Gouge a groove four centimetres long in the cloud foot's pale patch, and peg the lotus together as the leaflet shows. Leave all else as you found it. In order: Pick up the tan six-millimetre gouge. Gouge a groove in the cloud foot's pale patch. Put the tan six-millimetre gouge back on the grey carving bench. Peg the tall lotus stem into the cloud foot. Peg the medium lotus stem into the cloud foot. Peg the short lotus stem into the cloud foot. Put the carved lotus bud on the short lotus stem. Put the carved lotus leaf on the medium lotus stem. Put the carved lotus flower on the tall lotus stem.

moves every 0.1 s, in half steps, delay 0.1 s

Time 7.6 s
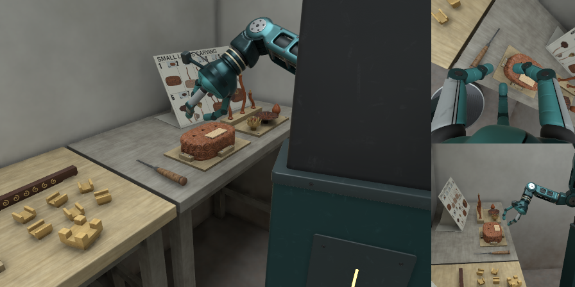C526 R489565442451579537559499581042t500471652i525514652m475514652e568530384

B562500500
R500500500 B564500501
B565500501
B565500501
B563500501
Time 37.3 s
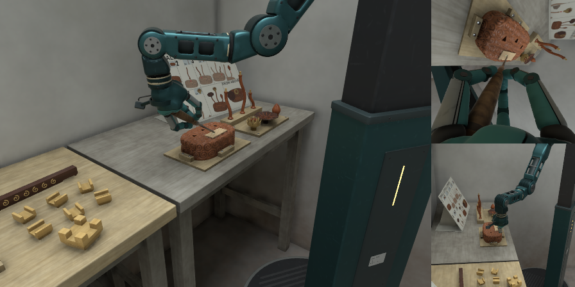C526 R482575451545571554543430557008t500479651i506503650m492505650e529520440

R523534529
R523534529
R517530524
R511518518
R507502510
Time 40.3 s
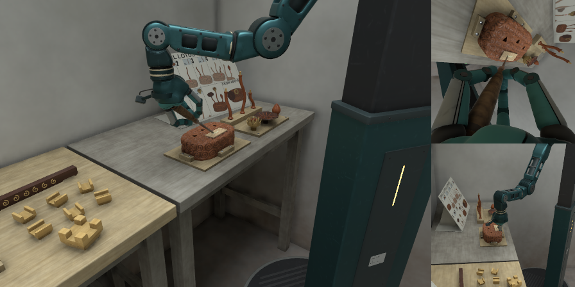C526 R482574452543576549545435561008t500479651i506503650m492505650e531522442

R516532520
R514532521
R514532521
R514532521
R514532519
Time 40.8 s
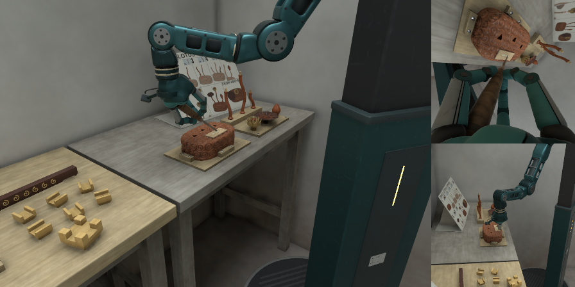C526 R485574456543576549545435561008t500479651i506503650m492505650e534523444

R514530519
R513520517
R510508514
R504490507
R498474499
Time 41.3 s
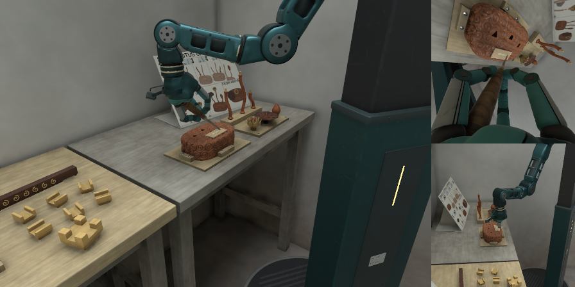C526 R488573459542577548545437563008t500479651i505503650m492505650e537525445

R482468482
R469474465
R468486461
R475498470
R485502485
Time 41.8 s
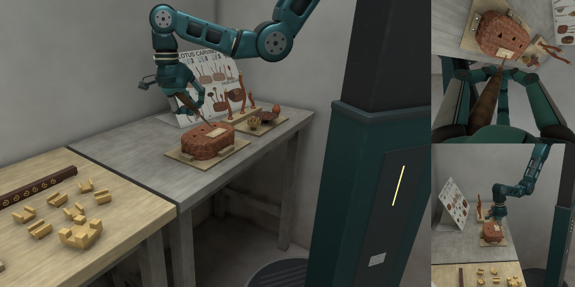C526 R482567452539581543547442566008t500478652i505503650m492504650e532522443

hold
hold
hold
hold
hold
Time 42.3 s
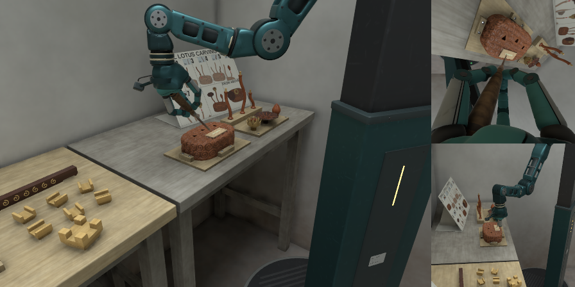C526 R481567451539582543548442566008t500478652i505503650m492504650e532522443

hold
hold
R509510502500496500500
R517520501500492500500
R512526499
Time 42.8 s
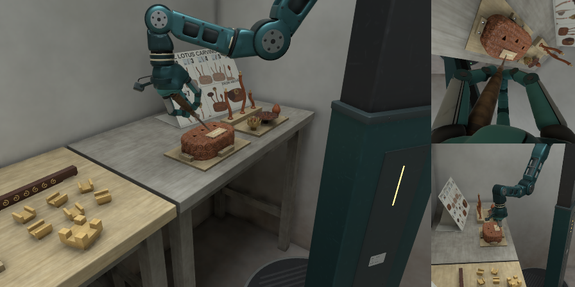C526 R482569451538581544546442567008t500478652i505503650m492504650e534523443

R503528497
R497530497
R498538499
R501542504
R505542511
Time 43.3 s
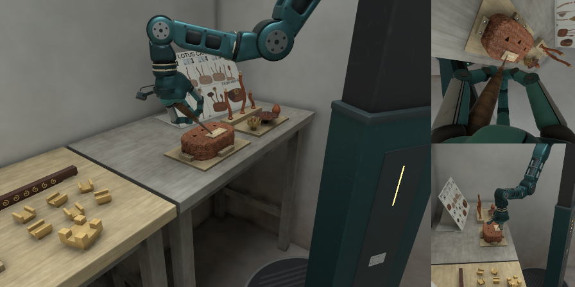C526 R482573450539578548544438565008t500479651i505503650m492505650e532522441

R512540519
R518538526
R521536531
R519536530
R516534527
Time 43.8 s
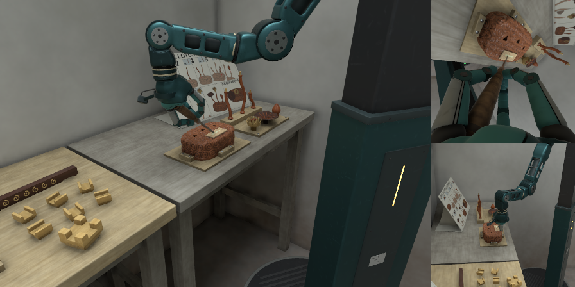C526 R484574453541576550543436563008t500479651i505503650m492505650e533523442

R517532522
R517532522
R519534524
R523534529
R524534533
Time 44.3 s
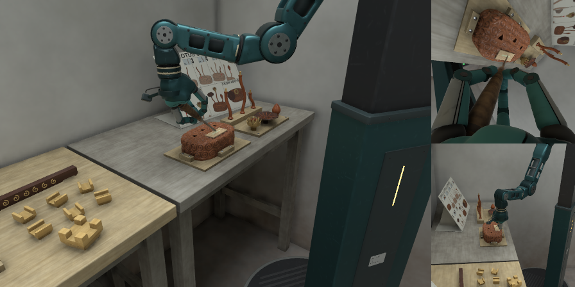C526 R485573455540577550543436564008t500479651i505503650m492505650e536525444

R518522528
R511508518
R506490507
R498474494
R483468478
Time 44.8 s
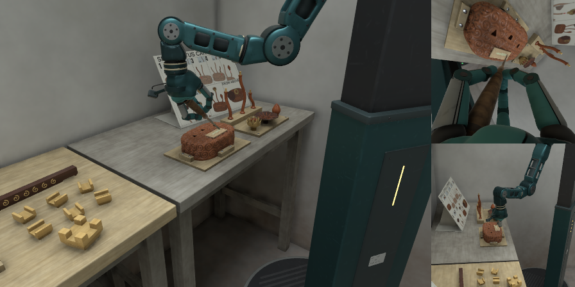C526 R488571459539579547544439566008t500478652i505503650m492504650e539526446

R471472463
R470488461497500503500
R475500470
R485502485
R494500495
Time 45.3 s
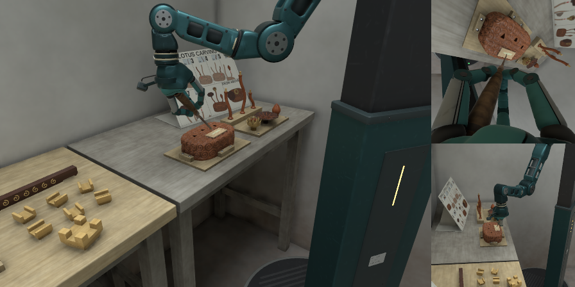C526 R482567451537581545545442568008t500478652i505503650m492504650e533523443

hold
R502500501
hold
hold
hold
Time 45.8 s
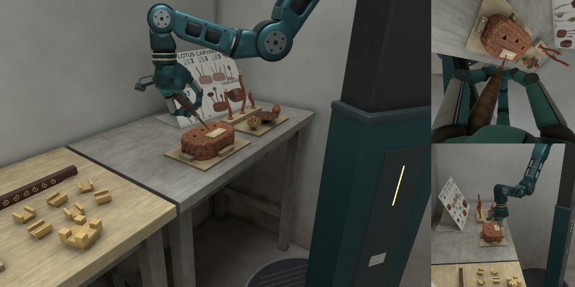C526 R482567451537582544545443568008t500478652i505503650m492504650e533523443

R498482501499500504500t500526486i474484477m527484477
R496466499499500511500t500520490i480487484m522487484
R491466496496496524500t500517492i483490488m518489488
R484478494496492537500t500515493i486491490m515491490
R473496493494488543500t500513494i488492492m512492492
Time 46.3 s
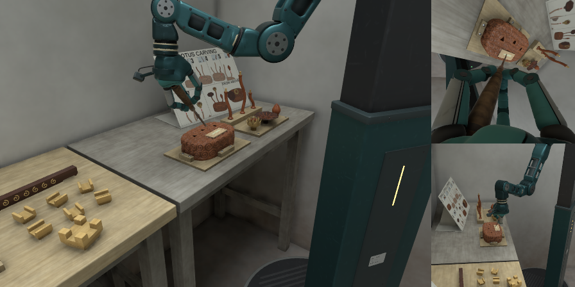C526 R479561450525587543551451570008t500477652i505503650m492504651e538525443

R466512491492484544500t500512495i490493493m511493493
R466524491494482545500t500511495i491493494m510493494
R467532493494482545500i492494494m509493494
R469536492496482545500t500511496i493494495m508494495
R469540492499482546500t500510496i493494495m508494495
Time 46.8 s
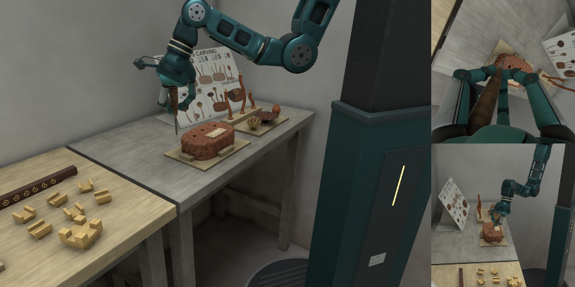C526 R469567448480590538555478581009t500477652i505503651m492505651e555532445

R466550489499484548500i493494495m507494495
R461558488501486548500i494494496m507494496
R461564488506490542500i494494496m507494496
R462566490507494533500i494494496m507494496
R471556492507496517500i494494495m507494495
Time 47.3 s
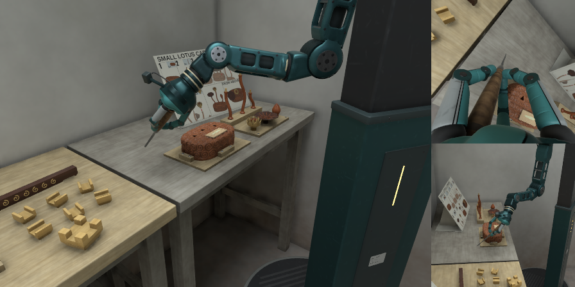C526 R458581445442573535550498587010t500477652i505503651m492505651e566534446

R482538495i494494495m507493495
R491518496i494494495m507493495
R498506499t500508497i496495497m505494497
Rt500507497i498496498m503496497
Ri498496498m503496497
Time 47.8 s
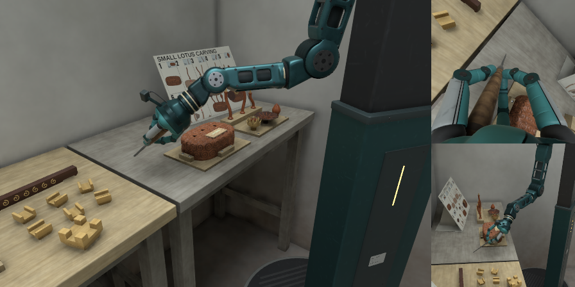C526 R454587444438570536549498587010t500476652i505503651m492505651e563534445

Rt500508497i498496498m503495498
Ri498496498m503495498
Ri498496498m503495498
Ri498496498m503495497
R500502500i498496498m503495497
R501514498i498496498m503495497
R503528495502500499500i499496499m503495498
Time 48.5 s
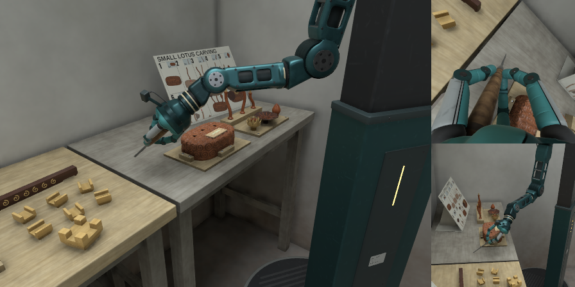C526 R454588444438570536549498587010t500477652i506503651m491505651e563534445

R510534491501502498500i499496499m503495498
R515532485500504494500t500508496i498495498m504494497
R515532485499504490500t500509496i497495497m505494496
R513534486497504490500t500510496i496494496m507493495
R511536488495504489500t500507497i499496499m504494497
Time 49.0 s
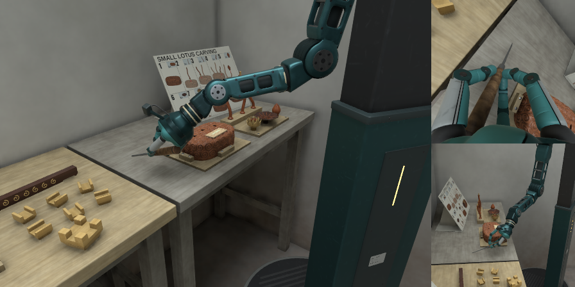C526 R457597441443573538551495586010t500478652i505503650m490506652e561534444

R510536491494504485500i500497499m504494497
R507532494494504485500i500497499m504494497
R503530495494504485500i499497499m505494496
R503526497494504487500i500497499m505493496
R501518498495504491500t500501500i496497498m506497497
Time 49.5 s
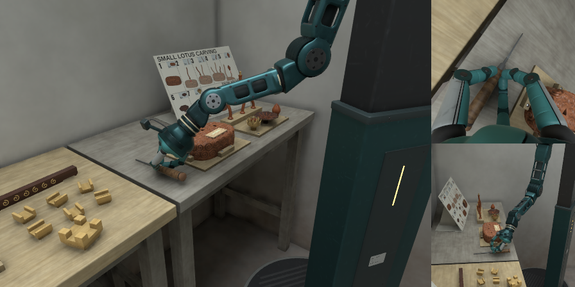C526 R459606439454581536553493584005t500483649i505503650m492505651e555532443

R504514499i495497497
R504514499498500494500t500502500i494496497m507496497
Ri493496496m508496496
hold
Rt500503499
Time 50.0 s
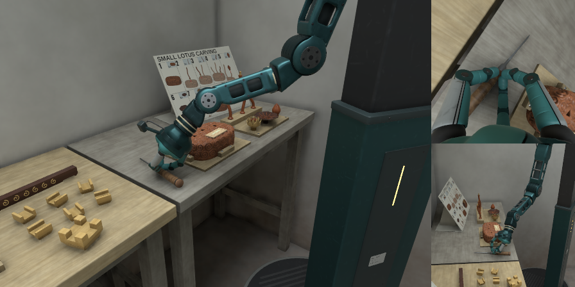C526 R459607439457583535554492584004t500483650i505503650m493504650e553532443

hold
hold
Rt500499500i500500498m502499498
R504512499t500493502i512507501m491505501
R504510499t500489503i520511503m483510503
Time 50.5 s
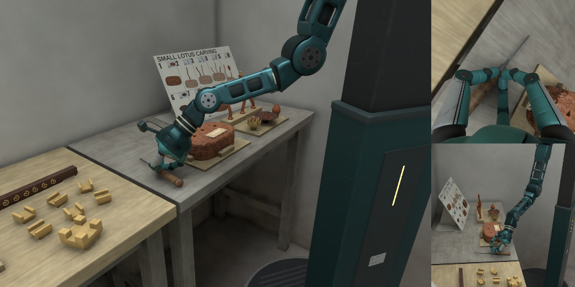C526 R459607439457583535554492584008t500481650i507504650m491505650e553532443

R504504501t500489503i519511503m483510503
R502492501498500499500t500492502
R502486501494500495500t500497500m491505501
R501474502491500490500i502501500m493504501
R496460501488500487500t500501499m497501500
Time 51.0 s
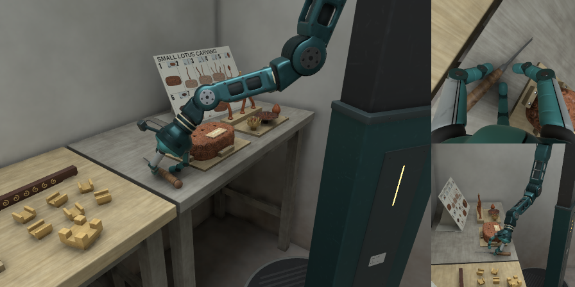C526 R460605439461587532554493584043t500470653i525515653m474515653e554532443

R496446501487500483500t500501500m501500500
R497436503484500482500
R497438503482500482500
R498446501484500482500
R498460501490500486500
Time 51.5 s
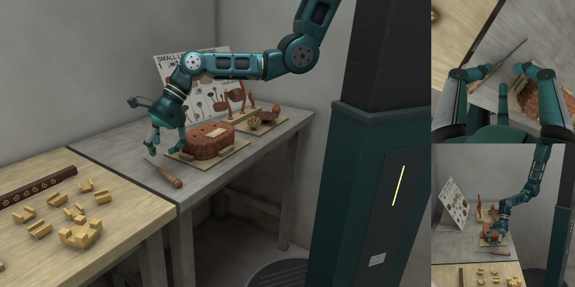C526 R460589439476595518553497585042t500471652i525515653m474515652e549530446

R499476502493500491500
R501490502496500495500
hold
hold
hold
R499492498e500492500
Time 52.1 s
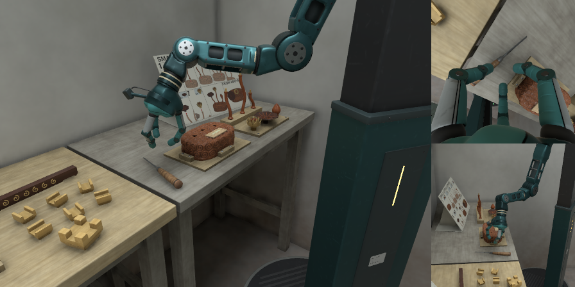C526 R460586439480597515552497585042t500471652i525515653m475515652e547530446

R499482498e500482500
R500480500e500478500
R500488500e500486500
hold
hold
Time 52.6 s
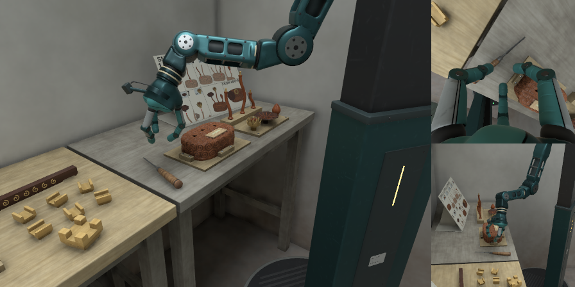C526 R460583439480597515552497585042t500471652i525515653m475515652e547526446

R509490518t500501500i499499500m501499500
R524480539498502501500t500503499i496498499m504498499
R539472564497506503500t500501500i499499500m501499500
R551464583496510507500
R559460595494514516500
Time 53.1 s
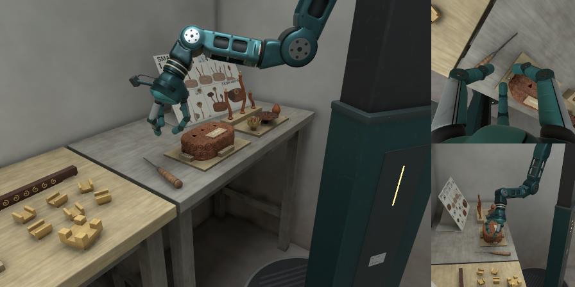C526 R466578449479597514555500584038t500473652i523513652m477513652e555529450

R562462601495516524500
R565464602497520532500
R565464602500522535500
R565466602505524532500
R563468603508528527500
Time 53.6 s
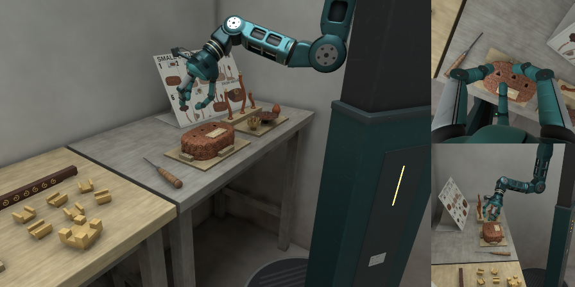C526 R482567477456588516566520573039t500472652i524514652m476514652e577532447

R561470603506532513500
R559470604501534498500
R558472606493534483500
R558474608483532471500
R557474611474530462500
